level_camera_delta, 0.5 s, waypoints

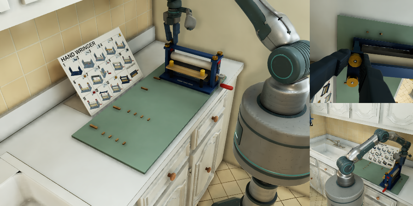R 95 653 1438, 4 100 -4, 74 -5 -67, 24. Base. Camera 852, -1 60 80, 100 2 0

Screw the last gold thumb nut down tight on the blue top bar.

R488500497500619499495 B500500500
